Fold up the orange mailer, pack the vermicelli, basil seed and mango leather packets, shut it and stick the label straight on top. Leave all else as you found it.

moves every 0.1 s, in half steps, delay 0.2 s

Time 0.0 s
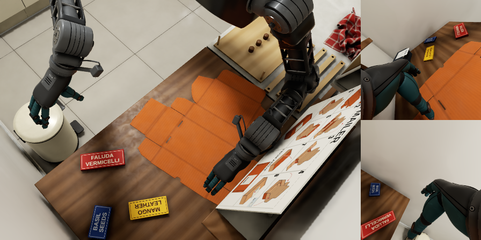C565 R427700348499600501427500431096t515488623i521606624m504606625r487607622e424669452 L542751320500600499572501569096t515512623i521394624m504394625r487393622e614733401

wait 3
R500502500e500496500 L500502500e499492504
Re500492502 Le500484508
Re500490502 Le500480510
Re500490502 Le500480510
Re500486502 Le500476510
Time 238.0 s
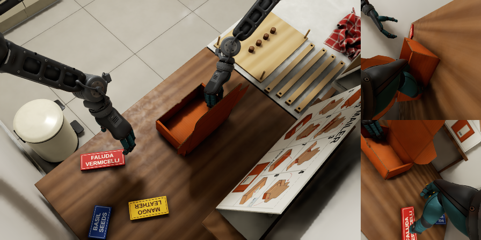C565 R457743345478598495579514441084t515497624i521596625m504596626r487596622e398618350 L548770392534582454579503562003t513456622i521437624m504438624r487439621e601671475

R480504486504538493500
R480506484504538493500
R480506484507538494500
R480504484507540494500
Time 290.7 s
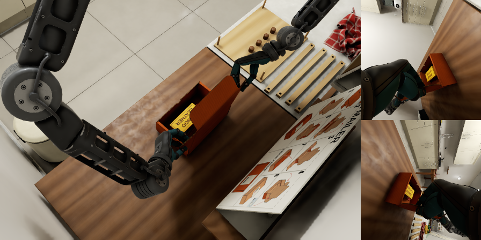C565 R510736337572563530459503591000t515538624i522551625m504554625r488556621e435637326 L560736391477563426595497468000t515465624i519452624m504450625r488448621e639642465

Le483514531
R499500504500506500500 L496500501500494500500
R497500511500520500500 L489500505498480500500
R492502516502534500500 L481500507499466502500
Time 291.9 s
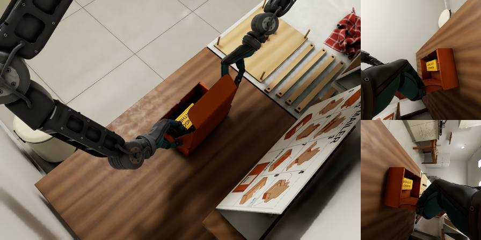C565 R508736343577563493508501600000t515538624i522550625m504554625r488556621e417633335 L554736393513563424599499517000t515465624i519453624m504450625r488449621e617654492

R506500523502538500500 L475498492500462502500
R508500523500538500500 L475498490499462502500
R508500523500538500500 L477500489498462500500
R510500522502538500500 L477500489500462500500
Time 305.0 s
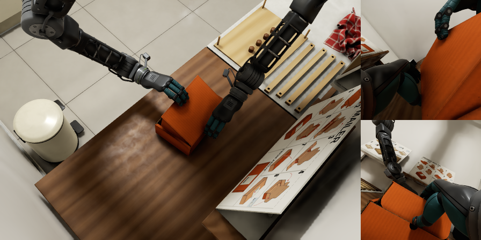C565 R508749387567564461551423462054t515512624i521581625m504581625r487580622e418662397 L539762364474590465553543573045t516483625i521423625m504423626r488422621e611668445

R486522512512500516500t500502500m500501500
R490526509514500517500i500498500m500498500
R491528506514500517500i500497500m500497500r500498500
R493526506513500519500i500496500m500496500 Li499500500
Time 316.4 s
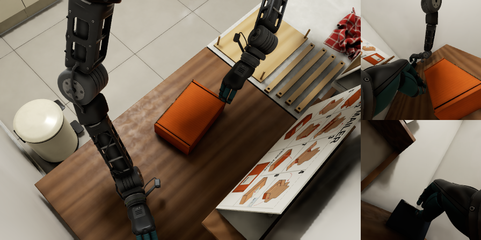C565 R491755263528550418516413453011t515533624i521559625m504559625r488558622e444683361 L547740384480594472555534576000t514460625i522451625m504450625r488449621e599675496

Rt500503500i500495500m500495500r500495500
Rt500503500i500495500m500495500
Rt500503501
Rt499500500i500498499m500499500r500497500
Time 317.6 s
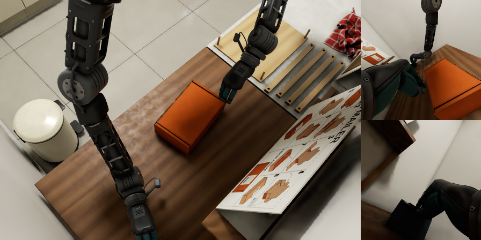C565 R491755263528550418516413453000t515537624i521550625m504551624r488549622e444683361 L547740384480594472555534576000t514460625i522451625m504450625r488449621e599675496

Lt500496498
R500490498 Li500499500m500501500
R500470498 Lt501495499
R499454496
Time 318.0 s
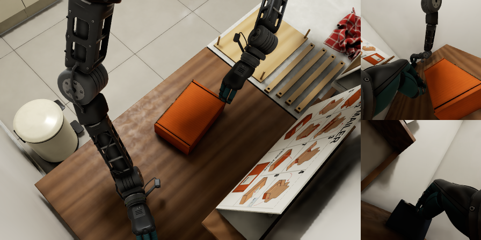C565 R491755263528550418516413453000t515537624i521550625m504551624r488549622e444683361 L547740384480594472555534576000t514461624i522451625m504450625r488449621e599675496

R500446498r500498499 Lm500500499
R500444498i499494498
R501444498r500501500
R501444498
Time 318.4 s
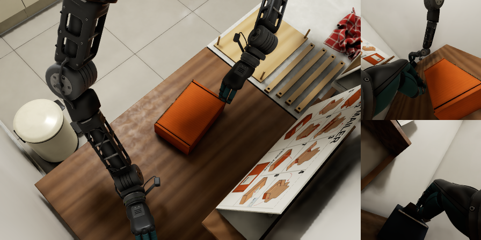C565 R492745263528550418516414453000t515539623i521550625m504551624r488547621e434680364 L547740384480594472555534576000t514460624i521452625m504450625r488449621e599675496

R501444496e462482505
R500448502
R503454514498498500500 Li501498500
R507466537498494500500
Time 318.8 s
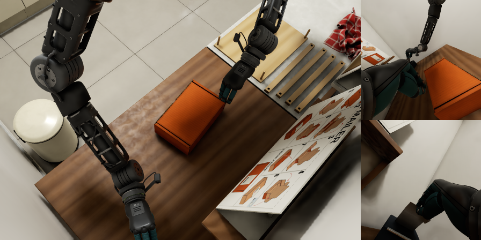C565 R492734262528550418516414452000t515539623i521550625m504551624r488548621e426677366 L547740384480594472555534576000t514460624i521452625m504450625r488449621e599675496

R512480567498488500500 Lt500496499
R514492589498484500500 Li500498500
R517498603497482503500 Li500498500
R520500608497482503500e463478527 Li500498500
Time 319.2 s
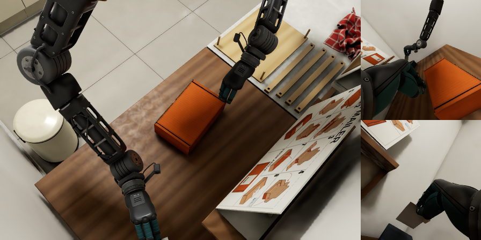C565 R494728275533550420520413454000t515539623i521550625m504551624r488548621e418673372 L547740384480594472555534576000t513460624i522451625m504450625r488449621e599675496

R520502608497482503500e469478524 Li500498500m500501500
R520502608497482503500e473480523 Li500498500
R520502608499482502500e475480523
R520502608499482502500
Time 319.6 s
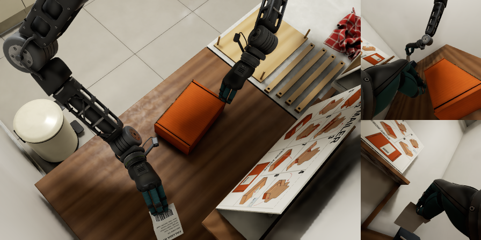C565 R498728294541549423527413459000t515539623i521550625m504551624r488548621e411669378 L547740384480594472555534576000t513460624i522451625m504450625r488449621e599675496

R518502607497482503500
R520502608497482503500
R520502608499482502500
R520502608499482502500
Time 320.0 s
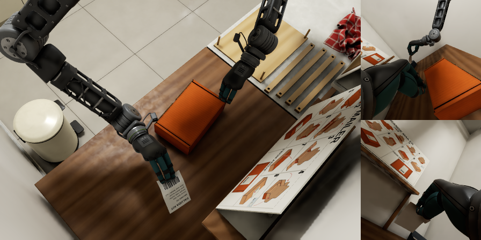C565 R502728317549549428534413464000t515539623i521550625m504551624r488548621e407665383 L547740384480594472555534576000t513460624i521451625m504450625r488449621e599675496

R520502608498480500500
R520502608498480500500
R520500608499482502500e495494514
R520500608497482503500
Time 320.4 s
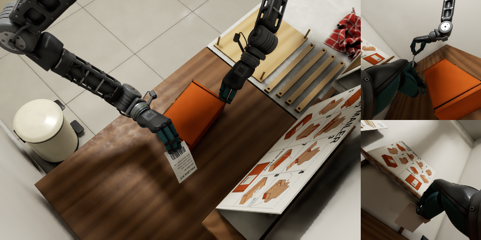C565 R507728343558549435540413470000t515539623i521550625m504551624r488548621e405664387 L547740384480594472555534576000t513460624i521451625m504450625r488449621e599675496

R520502606497482503500
R520502606499482502500t500508498
R522502608499480502500
R523512595499482502500
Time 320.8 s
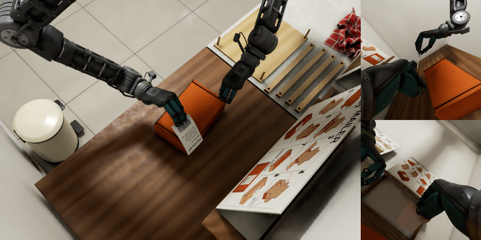C565 R512729365565549442545414477000t515539623i521550625m504551624r488548621e405664391 L547740384480594472555534576000t513460624i521451625m504450625r488449621e599675496

R525532568499486502500
R524538537500492502500
R514524515
R503508503
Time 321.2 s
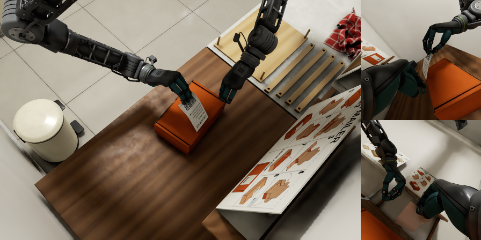C565 R516733380569549447548414482000t515539624i521550625m504551625r488548621e409668395 L547740384480594472555534576000t513460624i521451625m504450625r488449621e599675496

hold
hold
hold
hold
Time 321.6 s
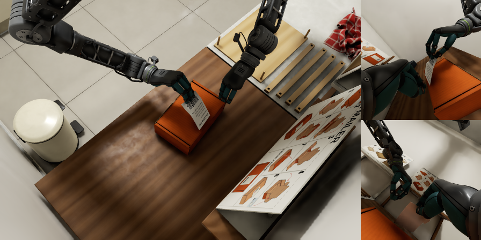C565 R517734381570550448548414482000t515539624i521550625m504551625r488548621e410668396 L547740384480594472555534576000t513460624i521451625m504450625r488449621e599675496

hold
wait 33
Rt499508497m500499500
hold
hold
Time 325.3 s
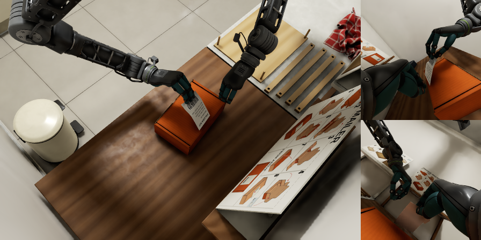C565 R517734381569550448548414482000t515539624i521550625m504551625r488548621e410668396 L547740384480594472555534576000t513460624i521451625m504450625r488449621e599675496

hold
Ri500493497m501496499
hold
hold
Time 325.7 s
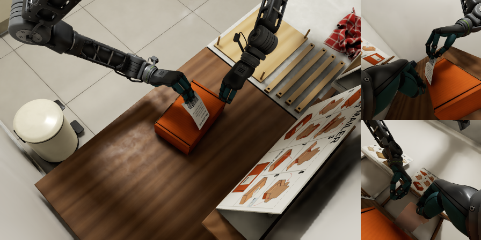C565 R517734381569550448548414482000t515539623i521550625m504552625r488548621e410668396 L547740384480594472555534576000t513460624i521451625m504450625r488449621e599675496

hold
R500502502505502497500
R501502504510506491500
R499502504514508488500
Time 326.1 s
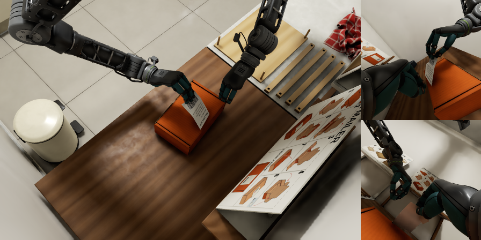C565 R517735381570550449548414481000t515539624i521550625m504551626r488548621e410668396 L547740384480594472555534576000t513460624i521451625m504450625r488449621e599675496

R499504504514506490500
R497512505509504494500
R495522505503502497500t501509497i499494498
R490530509
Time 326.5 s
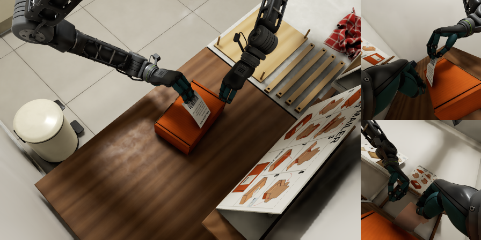C565 R517735382571550450541413472000t515539624i521550625m504551626r488548621e412670398 L547740384480594472555534576000t513460624i521451625m504450625r488449621e599675496

R482534513
R481538515
R481540515
R484542512
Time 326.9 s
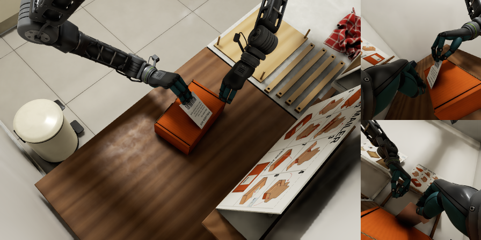C565 R514742384571550450541413471000t515539624i521550625m504551626r488548621e415672399 L547740384480594472555534576000t513460624i521451625m504450625r488449621e599675496

R488540509
R493526504
hold
R500502500
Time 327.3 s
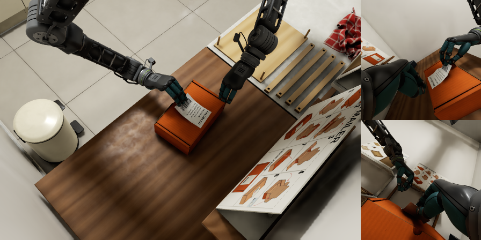C565 R511750386571549450540413472000t515539624i521550625m504551626r488549621e419675400 L547740384480594472555534576000t513460624i521451625m504450625r488449621e599675496

hold
hold
hold
hold
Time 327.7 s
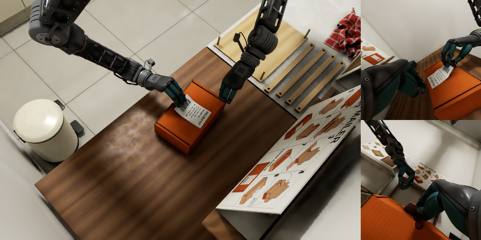C565 R511750386571550450541413471000t515539624i521550625m504551626r488549621e419675400 L547740384480594472555534576000t513460624i521451625m504450625r488449621e599675496

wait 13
Rt501509497i499495498m500496498r500498499
hold
hold
R500500500
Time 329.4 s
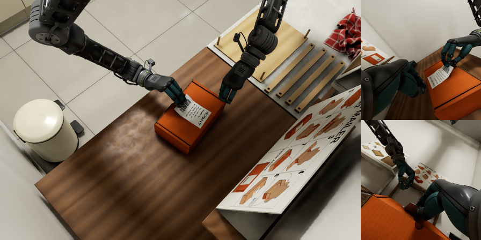C565 R511750386571550450541413471000t515539624i521550625m504551626r488549621e419675400 L547740384480594472555534576000t513460624i521451625m504450625r488449621e599675496

hold
hold
hold
hold
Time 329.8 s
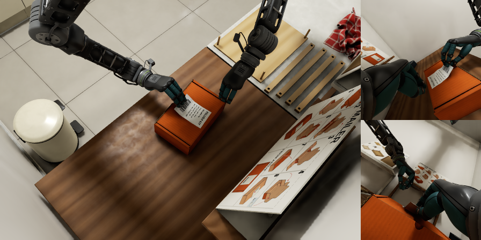C565 R511750386571550450541413471000t515539624i520550625m504551626r488549621e419675400 L547740384480594472555534576000t513460624i521451625m504450625r488449621e599675496

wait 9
Rr501497498
hold
hold
Rr500498499
hold
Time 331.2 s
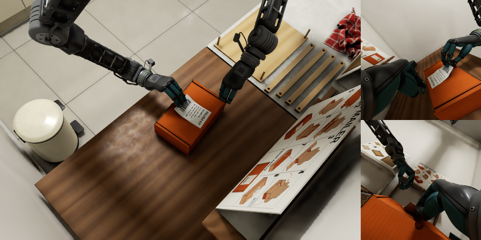C565 R511750386571550450541413472000t515539624i520550625m504551626r488548621e419675400 L547740384480594472555534576000t513460624i521451625m504450625r488449621e599675496

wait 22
Rt501508497i500496498m500495497
hold
hold
hold
hold
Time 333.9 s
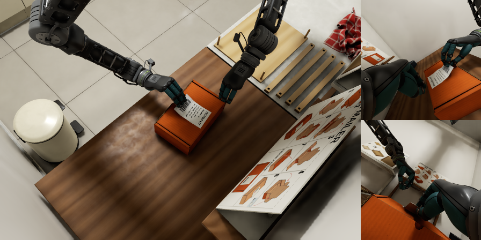C565 R511750386571550450541413472000t515539623i521550625m504550625r488548621e419675400 L547740384480594472555534576000t513460624i521451625m504450625r488449621e599675496

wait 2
L463508474509502502500
L426518450517502504500
L406528445518502506500e409556438
L419538464515502504500e431538445
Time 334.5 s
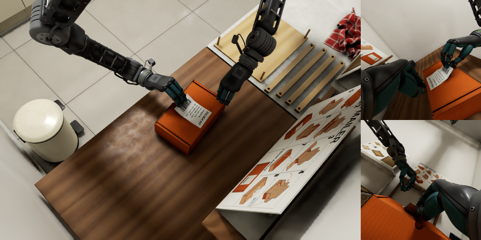C565 R512750387571550450541413471000t515538623i521550625m504550625r488548620e419675401 L540742380479595478555530578000t513460624i521451625m504450625r488449621e590681491

L446544489e459520467
L468544504504500501500e478508485
L486540512e495502495
L495530505e501502496
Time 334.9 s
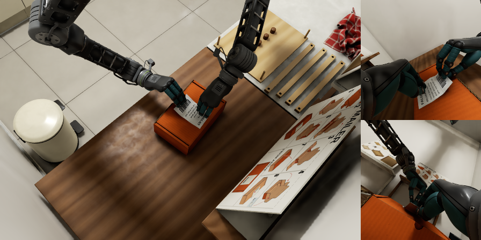C565 R511750386571550450541413472000t515538623i521550625m504550625r488548620e419675400 L527750376477596485555526579000t513460624i521451625m504450625r488449621e580686483

L500516502
L499514502t501490496i500502498m500503499
Ri500497499m501497498 L499512502t502483492i500507496m501505497
Lt502481491i499509495
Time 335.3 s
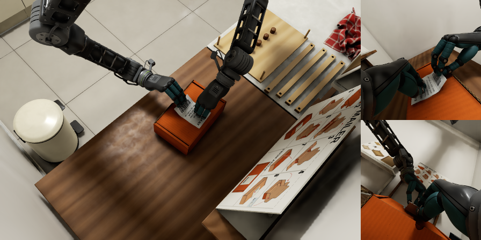C565 R512750386571550450541413471000t515538624i521550625m504550625r488548621e419675400 L527753377476596485555526580000t514458623i522451625m504450625r488449621e580686483

Lt503481492i499508495
Li498507496
Rt500507498 Li497508496m500505498
Rt500502500i500499500m500499500r500499500
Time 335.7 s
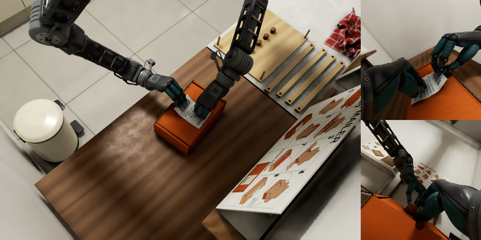C565 R511750386571550450541413471000t515539623i521550625m505550625r488548620e419675400 L527753376476596485555526579000t514455622i524452625m505451624r488449621e580686483

Rt500499500i500501500m500501500r500501500 Lt503483493
Rt500497500i500503500m500503500r500504500 Li498511495
Rt500495500i500507501m500505500r500505500 Li498512495
Rt500492500i500510500m500509500r500512501
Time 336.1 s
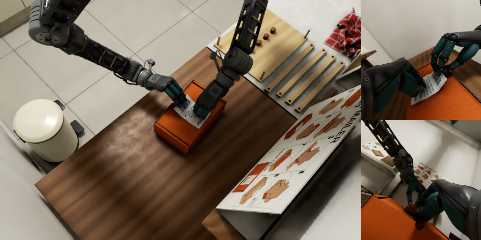C565 R511750386571550450541413471000t515537624i521551625m505551625r488549620e419675400 L527753376476596485555526579000t514454622i522450625m504451624r488449621e580686483

Rt500492500m500508500 Lt503483493
Rt499493500r500508501
R497500503t499495500
R481500515t499497501
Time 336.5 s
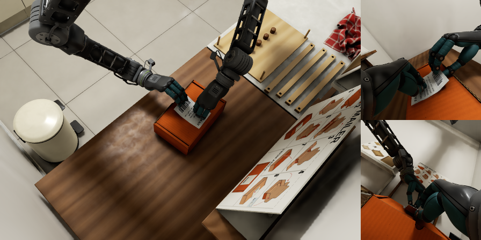C565 R511750386571550450541413471018t515528624i521561625m505561625r488561622e419675400 L527753376476596485555526579000t514454623i523451625m504451624r488449621e580686483

R461498526t500490500i500508500m500508500r500508500e486488501
R446494534t500490500r500508500e478482501
R444486530t500491499i500507500e471476499
R439468513t499494499
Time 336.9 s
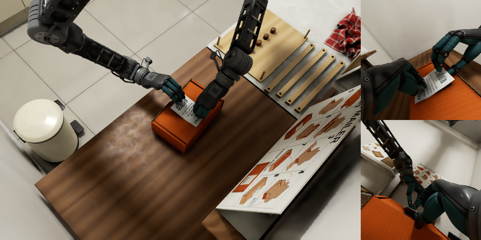C565 R506750389571549450540413472031t515521624i521566625m504567625r488567622e417673401 L526753376476596485555526579000t514454623i523451625m504451624r488449621e580686483

R435448493t500499500
R438436474t500504500
R444438474t500505501
R464460486
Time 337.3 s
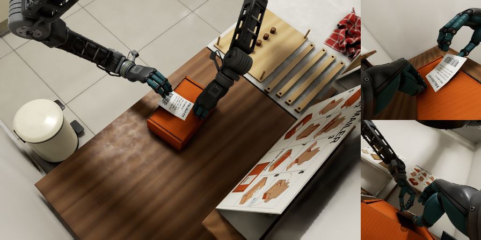C565 R493740389571550450541413471037t515517624i521569625m504569625r488570622e406664397 L526753376476596485555526579000t514453623i523451625m504450624r488449621e580686483

R486484495t500502500
Rt500502500
hold
Lt502491496i497506497m500503499
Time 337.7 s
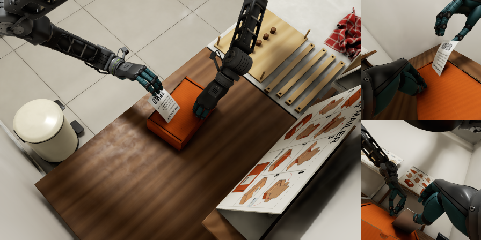C565 R489735387571550450541413471033t515521624i521569625m504569625r488570622e401659394 L526753376476596485555526579000t514453623i523451625m504450624r488449621e580686483

Lt501500500i498501500m499500501
Lt501501500i499501500
hold
Lt501495498i499506498m500501501
